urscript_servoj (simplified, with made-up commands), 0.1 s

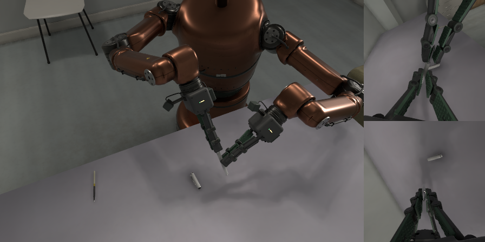R joints 112 33 -51 68 -94 77 106, 759 162 904, 30 52 -80, -62 -52 -58, 15. L joints 64 74 -18 101 -91 60 -44, 769 207 862, 62 -53 -58, -78 -35 -52, 10. Torso joints 95. Camera 1237 242 1585, -60 -23 -77, -36 93 -1
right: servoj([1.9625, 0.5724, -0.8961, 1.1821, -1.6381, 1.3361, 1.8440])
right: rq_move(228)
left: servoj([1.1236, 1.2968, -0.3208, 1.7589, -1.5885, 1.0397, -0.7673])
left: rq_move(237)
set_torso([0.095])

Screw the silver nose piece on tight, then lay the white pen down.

right: servoj([1.9694, 0.5739, -0.9072, 1.1759, -1.6277, 1.3322, 1.2845])
left: rq_move(255)
